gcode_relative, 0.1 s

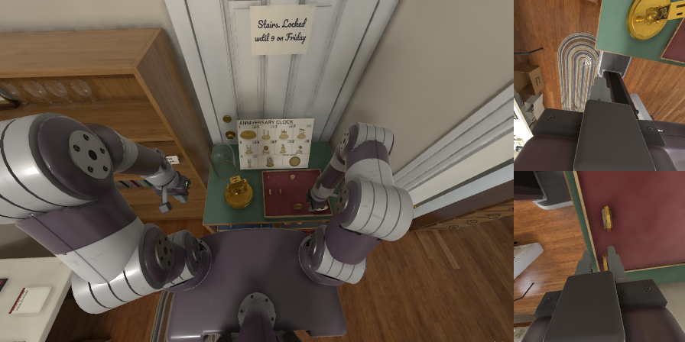R 316 -288 104, 0 1 -100, 100 1 0, 31. L 280 239 325, 1 0 -100, 0 -100 0, 0. Base. Camera 20 -25 901, 54 -1 -84, -3 -100 -1

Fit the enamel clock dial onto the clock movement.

T1 G91 G1 X-0.2 Y-3.2 Z-0.4
T2 G91 G1 X0.0 Y0.0 Z0.0 A0.0 B0.0 C0.0 S0.1
